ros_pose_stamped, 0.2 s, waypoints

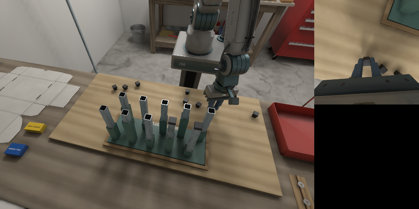R 432 106 53, -1 -1 -100, 37 -93 0, 20. Base. Camera 873 -30 559, -61 -16 -77, -24 97 -1
pose: {position: {x: 0.4318, y: 0.1059, z: 0.0529}, orientation: {x: 0.982, y: 0.188, z: -0.004, w: 0.002}}
gripper: {position: 0.0198}
base: {forward: 0.0000, left: 0.0000, turn_left: 0.000}

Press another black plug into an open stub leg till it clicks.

pose: {position: {x: 0.4573, y: 0.0854, z: 0.0973}, orientation: {x: 0.988, y: 0.157, z: -0.004, w: 0.002}}
gripper: {position: 0.0000}
